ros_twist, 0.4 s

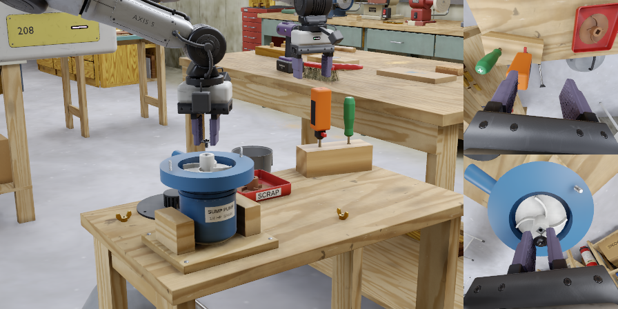R 529 137 220, 0 0 -100, 64 77 0, 19. L 302 569 275, 0 0 -100, -28 -96 0, 64. Base. Camera 1582 -454 526, -82 50 -27, 53 85 -2

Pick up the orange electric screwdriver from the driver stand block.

right_twist: {linear: {x: 0.000, y: 0.000, z: 0.000}, angular: {x: 0.00, y: 0.00, z: 0.00}}
right_gripper: {position: 0.000}
left_twist: {linear: {x: -0.059, y: 0.107, z: -0.024}, angular: {x: 0.00, y: -0.01, z: 0.13}}
left_gripper: {position: 0.064}
cmd_vel: {linear: {x: 0.000, y: 0.000}, angular: {z: 0.000}}
